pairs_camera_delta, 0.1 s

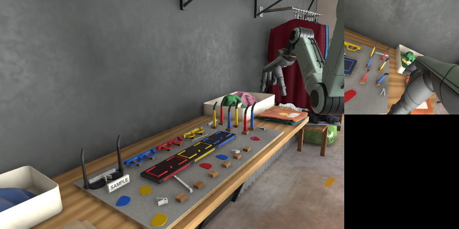R 463 -113 1177, 5 96 26, -38 -22 90, 80, tips 20 -13 147, 20 120 150, 8 53 93, -14 49 83. Base. Camera 436, -5 -96 -26

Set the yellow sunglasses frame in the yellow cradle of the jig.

position x=-2 y=-5 z=-3 grip=-4 thumb thumb_x=+0 thumb_y=+4 thumb_z=+1 index index_x=-1 index_y=-3 index_z=+0 middle middle_x=+0 middle_y=+0 middle_z=-3 ring ring_x=+0 ring_y=+0 ring_z=-3 | base forward=+0 left=+0 turn_left=+0.0
